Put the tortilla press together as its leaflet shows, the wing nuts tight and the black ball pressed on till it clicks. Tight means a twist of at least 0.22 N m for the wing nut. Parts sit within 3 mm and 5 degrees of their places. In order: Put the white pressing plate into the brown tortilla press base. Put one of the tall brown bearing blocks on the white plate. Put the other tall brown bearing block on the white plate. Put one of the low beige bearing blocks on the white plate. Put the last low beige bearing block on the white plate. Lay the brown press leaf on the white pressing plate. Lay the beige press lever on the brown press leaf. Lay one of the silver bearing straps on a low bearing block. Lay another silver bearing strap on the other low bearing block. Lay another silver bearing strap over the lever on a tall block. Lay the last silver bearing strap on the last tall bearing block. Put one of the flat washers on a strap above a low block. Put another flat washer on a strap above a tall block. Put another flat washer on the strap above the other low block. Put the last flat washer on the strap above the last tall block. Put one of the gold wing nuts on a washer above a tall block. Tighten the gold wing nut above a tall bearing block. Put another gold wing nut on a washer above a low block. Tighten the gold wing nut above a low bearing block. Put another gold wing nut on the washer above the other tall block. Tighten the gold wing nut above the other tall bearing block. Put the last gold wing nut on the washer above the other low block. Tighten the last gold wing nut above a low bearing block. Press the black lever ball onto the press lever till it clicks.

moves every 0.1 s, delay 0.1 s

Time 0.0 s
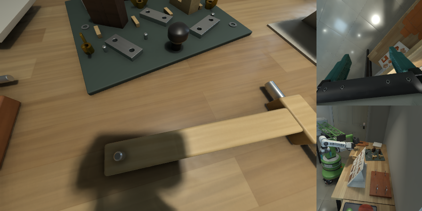C566 R627503205500600500412500547094e570477256 E528565

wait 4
Re500498502
hold
Re500496503
hold
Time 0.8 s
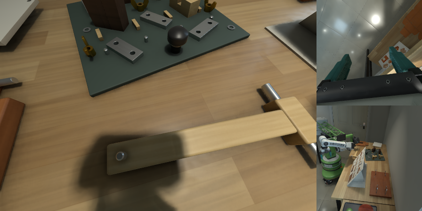C566 R627505205500600500412500547094e570478256 E528565

Re500495503
Re500495504
Re500493504
Re500494504
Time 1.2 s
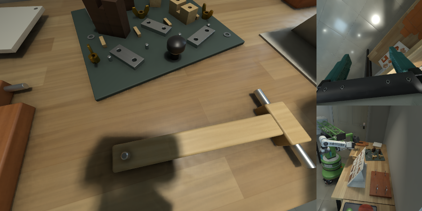C566 R627509205500600500412500547094e570480257 E528565

Re500494504
R500501500e500493504
Re500492504
Re501492505
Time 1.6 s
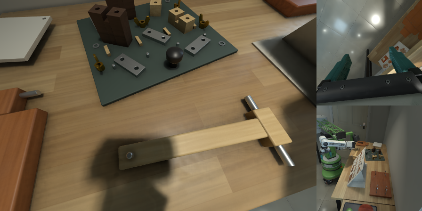C566 R627515205500600500412500547094e570483259 E528565

Re501492505
Re501491505
Re501490505
Re501490505
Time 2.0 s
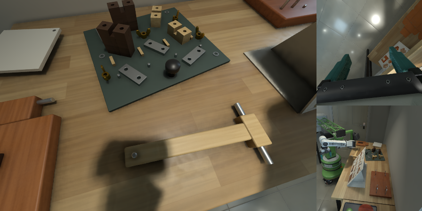C566 R627523205500600500412500547094e571487261 E528565

Re500490504
Re500491504
Re501491504
Re501490504
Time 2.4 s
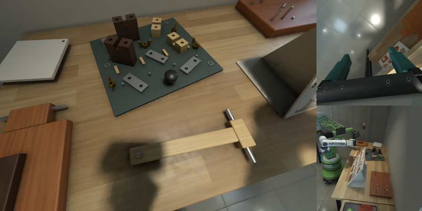C566 R627531205500600500412500547094e571491263 E528565

Re501490504
Re501490504
Re501490504
Re501490504
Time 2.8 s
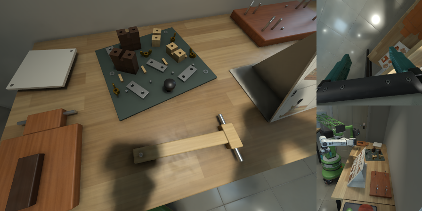C566 R627539205500600500412500547094e571496264 E528565

Re501490503
Re501491503
Re501491503
Re501490503
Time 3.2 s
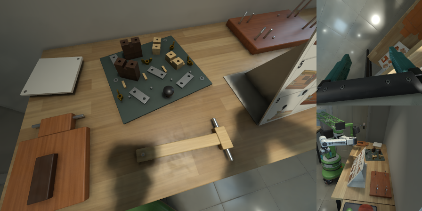C566 R627548205500600500412500547094e572500266 E528565

Re501490503
Re502490502
Re502490502
Re501490502
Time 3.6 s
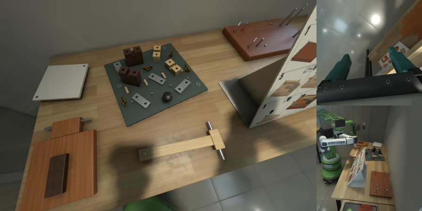C566 R627557205500600500412500547094e573505267 E528565

Re501491502
Re501491502
Re501490502
Re501491502
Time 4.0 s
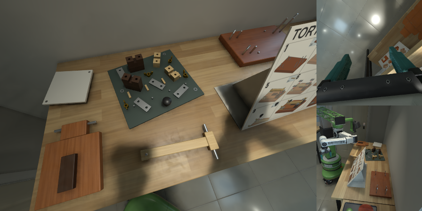C566 R627566205500600500412500547094e573510268 E528565

Re502491501
Re501490501
Re501491501
Re501491501
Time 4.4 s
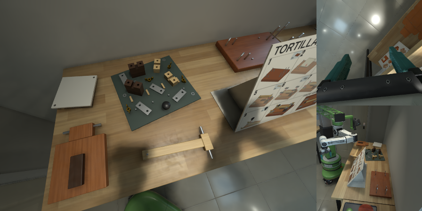C566 R627575205500600500412500547094e574514268 E528565

Re501490501
Re502489500
R500499499e502489500
Re502489500
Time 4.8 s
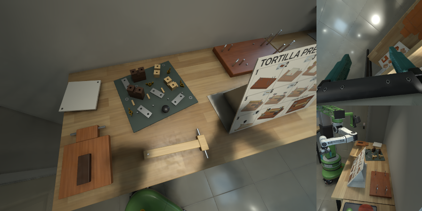C566 R627584205500600500412500547094e574520268 E528565

Re501492500
Re501493500
Re501494501
Re501493500
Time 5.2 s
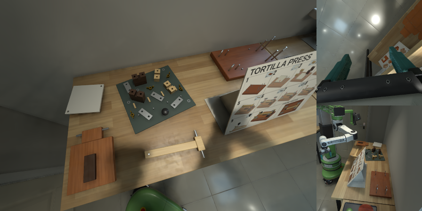C566 R627593205500600500412500547094e575525268 E528565

Re500494500
R500498500e500493500
Re500494500
Re500496500
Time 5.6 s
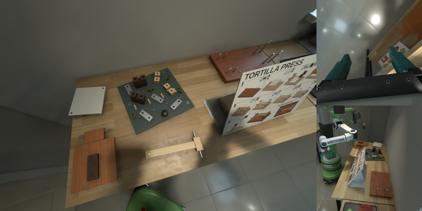C566 R627597205500600500412500547094e575527268 E528565

Re500497500
Re500496500
Re500496500
hold
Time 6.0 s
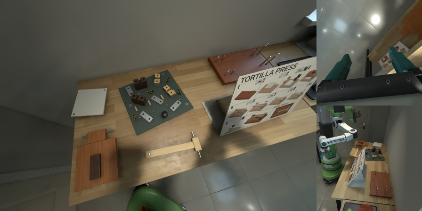C566 R627601205500600500412500547094e575529268 E528565

Re500498500
hold
hold
hold
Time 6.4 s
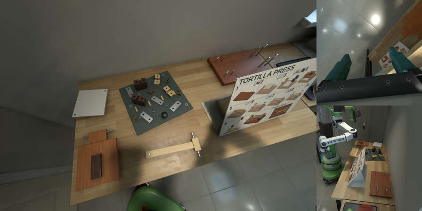C566 R627603205500600500412500547094e575530268 E528565

hold
E495500
E474499
E442497
E409495
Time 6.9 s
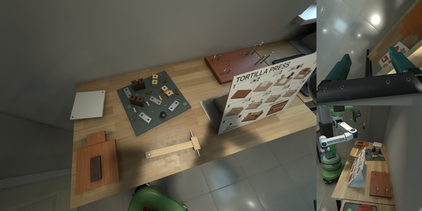C566 R629603212500600500409500542094e573530272 E525565

E385493
E376493
E385494
E411495
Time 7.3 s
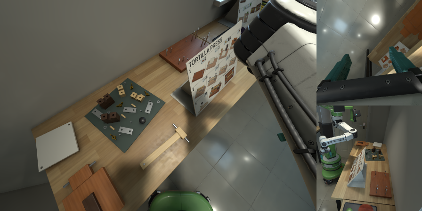C564 R624603274500600500400500495094e548530302 E497564

E447497
hold
hold
hold
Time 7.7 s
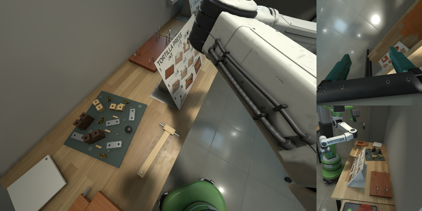C563 R611603303500600500404500471094e530530311 E483563

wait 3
B500500501
B501502507
B502505518
B502508529
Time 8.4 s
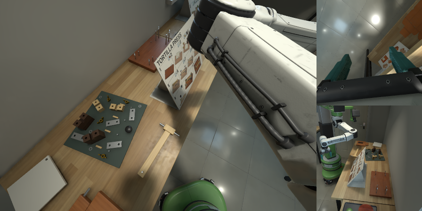C563 R611603303500600500404500471094e529531311 E483563

B503512540
B504515550
B504517559
B504518567
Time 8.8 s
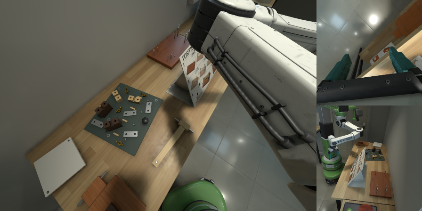C563 R611603303500600500404500471094e530530311 E483563

B505520572
B505522575
B505522577
R500499499 B505522577
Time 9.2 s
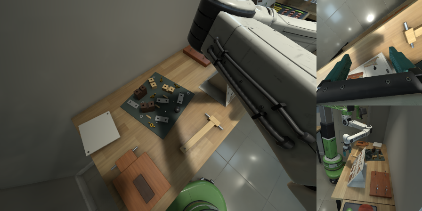C563 R611603303500600500404500471094e530530311 E483563

B505521574
B505519568
B505518562
B504516554
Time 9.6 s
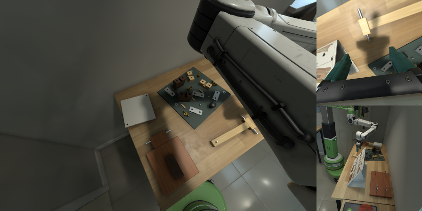C563 R610603303500600500404500471094e529530311 E483563

B503512544
B503509534
B502506522
B501503510
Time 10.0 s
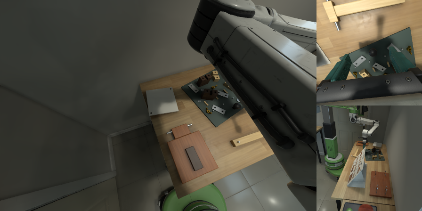C563 R610603303500600500404500471094e529531311 E483563

hold
hold
hold
hold
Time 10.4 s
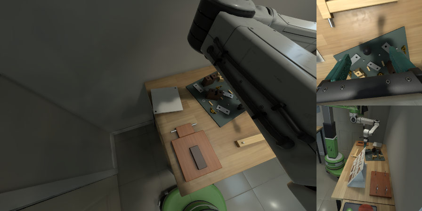C563 R611603303500600500404500471094e529530311 E483563

B500500500
Re498509499
Re497519498
Re497524497
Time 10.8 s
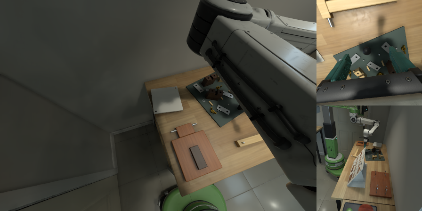C563 R611603303500600500404500471094e529532311 E483563

hold
Re499509498
hold
hold
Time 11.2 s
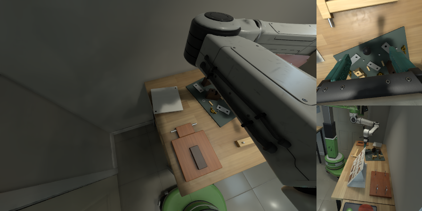C563 R611603303500600500404500471094e528539310 E483563

hold
hold
R492500501501500498470
R482501503502501495500
R470502505502501491500
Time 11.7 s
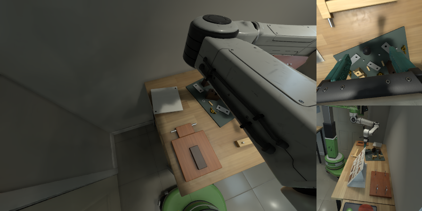C563 R609603303501600501404501471094e526540309 E483563

R462503507503502489500e438507470
R455504507504502487500e430508458
R452504508504502486500e430510447
R451503508503502486500
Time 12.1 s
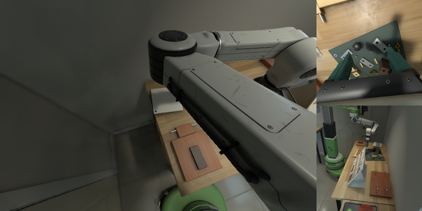C563 R594604306516599505405517474080e502542297 E483563

R450503508503502486500
R450503508504502486500
R450503509504502486500
R450503509503502486500e472518430
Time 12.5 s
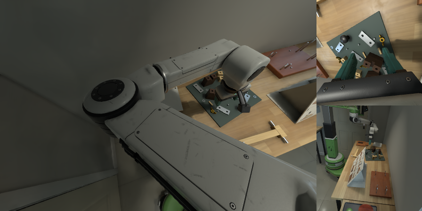C563 R573606310537593509410538478064e477549269 E483563

R450503508503502485500e482520435
R450503508503502486500e490522441
R450503508504502486500e498524451
R451502508504502486500
